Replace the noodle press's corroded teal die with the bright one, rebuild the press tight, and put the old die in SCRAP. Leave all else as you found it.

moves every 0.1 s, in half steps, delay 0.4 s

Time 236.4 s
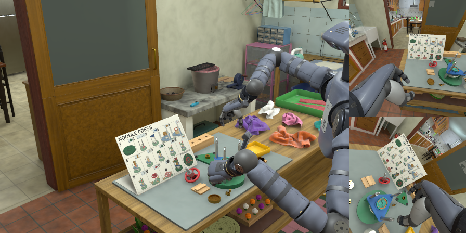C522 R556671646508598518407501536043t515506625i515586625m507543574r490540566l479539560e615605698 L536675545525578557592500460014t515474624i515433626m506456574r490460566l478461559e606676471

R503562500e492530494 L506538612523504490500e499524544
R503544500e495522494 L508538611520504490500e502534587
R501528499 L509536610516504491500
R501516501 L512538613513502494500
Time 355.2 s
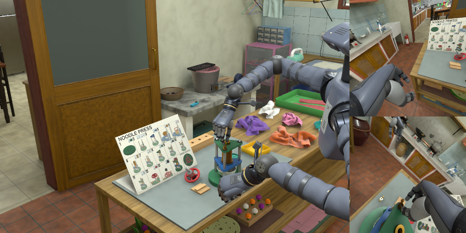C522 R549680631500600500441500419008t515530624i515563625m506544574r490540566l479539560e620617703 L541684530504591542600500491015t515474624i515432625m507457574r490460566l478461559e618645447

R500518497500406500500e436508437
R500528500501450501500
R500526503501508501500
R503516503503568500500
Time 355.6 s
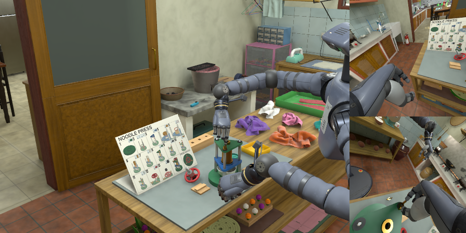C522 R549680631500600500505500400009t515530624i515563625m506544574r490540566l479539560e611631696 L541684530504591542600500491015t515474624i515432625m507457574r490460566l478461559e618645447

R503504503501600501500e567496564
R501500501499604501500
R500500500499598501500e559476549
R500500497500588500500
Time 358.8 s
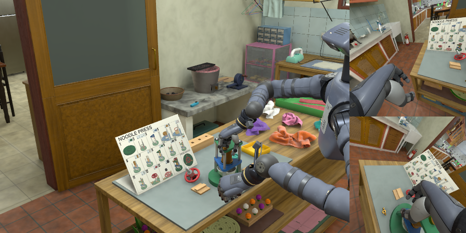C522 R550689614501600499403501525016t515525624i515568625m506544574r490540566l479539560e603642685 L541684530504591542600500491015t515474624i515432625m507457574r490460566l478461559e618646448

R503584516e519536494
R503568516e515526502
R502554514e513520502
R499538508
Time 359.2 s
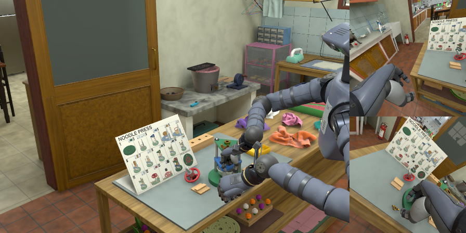C522 R551709609500600500428500569016t515525624i515568625m506544574r490540566l479539560e597655668 L541684530504591542600500491015t515474624i515432625m507457574r490460566l478461559e618646448

R500524506
R501512504
hold
hold
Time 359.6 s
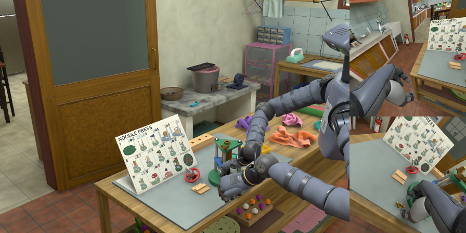C522 R552725612500600500430500571016t515525624i515568625m506544574r490540566l479539560e601662667 L541684530504591542600500491015t515474624i515432625m507457574r490460566l478461559e618646448

R500500500
hold
hold
hold
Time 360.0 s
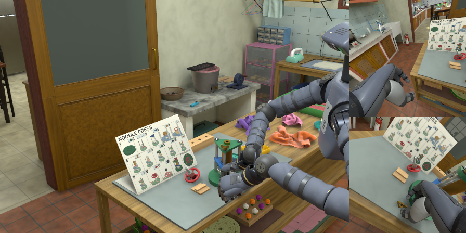C522 R552728613500600500430500571016t515525624i515568625m506544574r490540566l479539560e602663667 L541684530504591542600500491015t515474624i515432625m507457574r490460566l478461559e618646448

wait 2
R500512503501498501500
R500526503
R500532503500498500500
R499530501
R501522501
R501512499
R500506500
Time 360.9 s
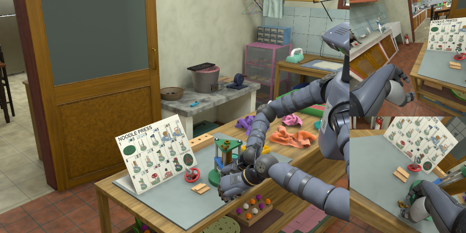C522 R552731613500600500429500571016t515525624i515568625m506544574r490540566l479539560e602664667 L541684530504591542600500491015t515474624i515432625m507457574r490460566l478461559e618646448

R500502500
hold
hold
Rt500505500i500495500
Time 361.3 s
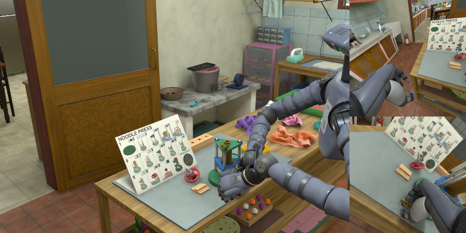C522 R552736614500600500429500570016t515525624i515568625m506544574r490540566l479539560e603667666 L541684530504591542600500491015t515474624i515432625m507457574r490460566l478461559e618646448

hold
Ri501495500
Rt500504500i501494500
Rt500504500i501494500
Rt500504500i501493499
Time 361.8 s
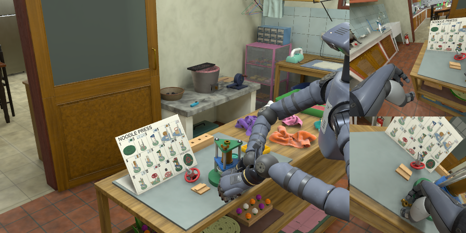C522 R552736614500600500429500570013t515528624i515567626m506544574r490540566l479539560e603667666 L541684530504591542600500491015t515474624i515432625m507457574r490460566l478461559e618646448

Rt500504500i501491499
Rt500500499i500496499
Rt500504499i501492498m500500499r500500499
Rt501509497i502489496m500500497r500500497l500500498
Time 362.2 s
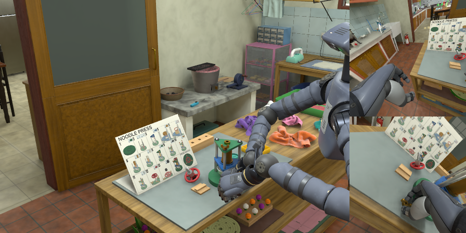C522 R552736614500600500429499570006t515532624i515563626m506544574r490540566l479539560e603667666 L541684530504591542600500491015t515474624i515432625m507457574r490460566l478461559e618646448

Rt501512497i502487496l501500497
Rt501512496i502488496m500500497r500500497
R501496499m500500497r500500497l501501497
R500488500i502488496m500500497r500500497
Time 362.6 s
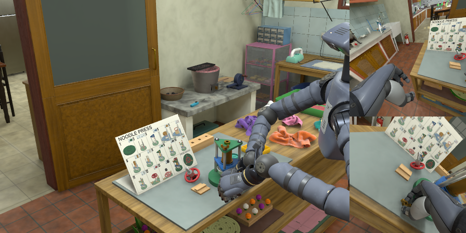C522 R552736614500600500429499570005t515533624i515560626m506544574r490540566l479539559e603667666 L541684530504591542600500491015t515474624i515432625m507457574r490460566l478461559e618646448

R499468501t501510498i502490497m500500497r500500497l500500498e491482508
R500448497t500506499i501493498m500500497r500500497l500500498e487474509
R499426493t500505499i500494498m500500497r500501498l500501498e485468510
R499404490i500494498l500501499e481462509
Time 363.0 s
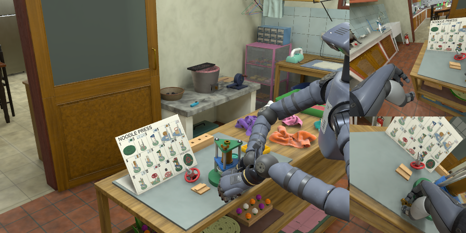C522 R552736613500600500429500570003t515534624i516560626m506544570r490540562l480539556e603667666 L541684530504591542600500491015t515474624i515432625m507457574r490460566l478461559e618646448

R499388487t501507498i501494498r499502500e478456509
R501382486t501508498i501493498r499502500e476454500
R498382489500490500500t501509497i501491497m500500499r499501499l500501499e475440508
R496382496500476500500t501510497i502490497m500501498r500501498e474398525
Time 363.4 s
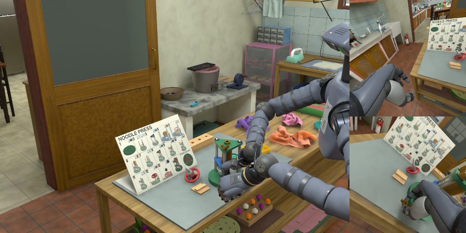C522 R552722612500600500429500570004t515533625i515560626m507544566r491540559l479540553e601662668 L541684530504591542600500491015t515474624i515432625m507457574r490460566l478461559e618646448

R495394512501454499500t501511497i502489497e494384553
R494416529501426499500t501512496i502488496m500501498r500501498l500501499e532410584
R493442541499410499500e566450605
R490458546499406499500
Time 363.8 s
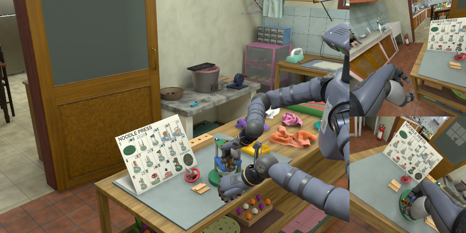C522 R551696610499600500425499566004t515533624i516560626m507544565r490542558l479541553e596650669 L541684530504591542600500491015t515474624i515432625m507457574r490460566l478461559e618646448

R490472546500406500500
R490482543499408501500e575478567
R492488542497416500500e561452550
R492492539499426499500e541440531 Le501500499
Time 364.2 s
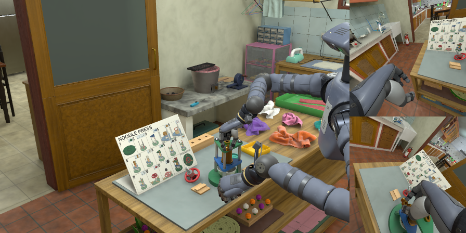C522 R550679616500600501401500515004t515534624i516560626m507545563r490543556l478542551e601631686 L541684530504591542600500491015t515474624i515432625m507457574r490460566l478461559e618646448

R491494535499434501500e526464517 Le501500499
R491496535499436501500
R492498536499434501500
R493500538500434500500
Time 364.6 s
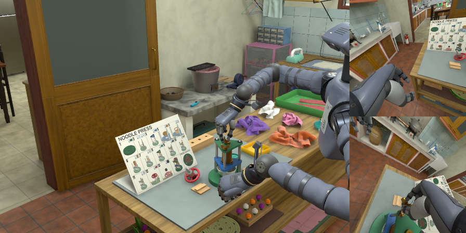C522 R548675626500600501413501451003t516534624i516560626m507545563r490543556l478542551e617623701 L541684530504591542600500491015t515474624i515432625m507457574r490460566l478461559e618646448

R493502541500428500500
R493502544500416500500
R491504548500408500500e451516463
R491506550500408500500e443508454
